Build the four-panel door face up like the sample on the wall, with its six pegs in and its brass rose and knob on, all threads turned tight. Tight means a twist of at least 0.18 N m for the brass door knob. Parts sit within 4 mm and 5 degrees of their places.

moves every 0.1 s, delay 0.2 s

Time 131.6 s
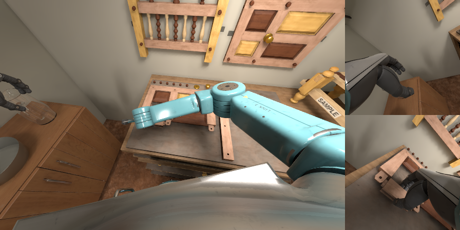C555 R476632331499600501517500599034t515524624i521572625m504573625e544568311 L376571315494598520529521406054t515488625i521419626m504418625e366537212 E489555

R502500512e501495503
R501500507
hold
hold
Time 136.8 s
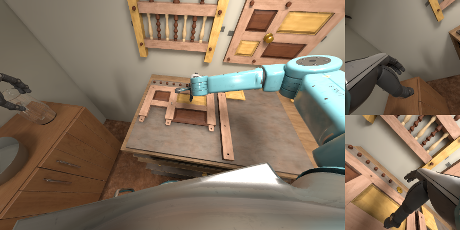C555 R532614373504596527515473595096t516479618i521614619m504615620e591549311 L376571315494598520529521406054t515488625i521419626m504418625e366537212 E489555

R563500514496500500500e532492478
R563500514496500500500e527493479
R563501513496500500500e523494480
R562500514497500501500e518494483
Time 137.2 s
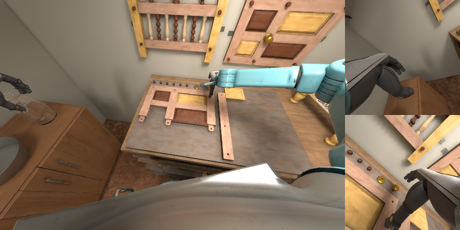C555 R559614379503598521515479596096t515479618i521614619m504615620e607544302 L376571315494598520529521406054t515488625i521419626m504418625e366537212 E489555

R560503513497501501500e513496487
R557507512497501500500e507499493
R548517511497500500500
R538526508498500500500
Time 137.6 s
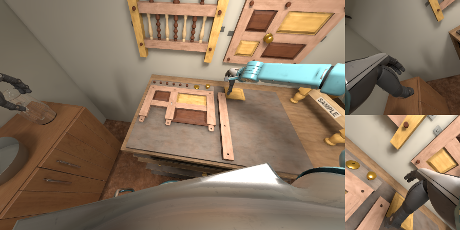C555 R585615384502599516516484597096t515479618i521614619m504616620e615542295 L376571315494598520529521406054t515488625i521419626m504418625e366537212 E489555

R522528505499500500500
R509523502
R502513500
hold
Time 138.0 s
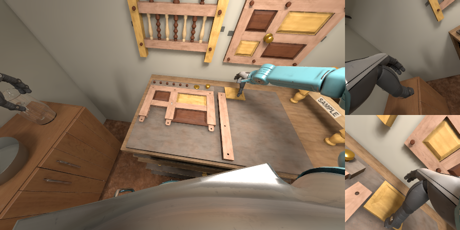C555 R602624388501599512516488598096t515479618i521614619m504616620e614545295 L376571315494598520529521406054t515488625i521419626m504418625e366537212 E489555

hold
R501509500
R502517500499500500500
R501519501
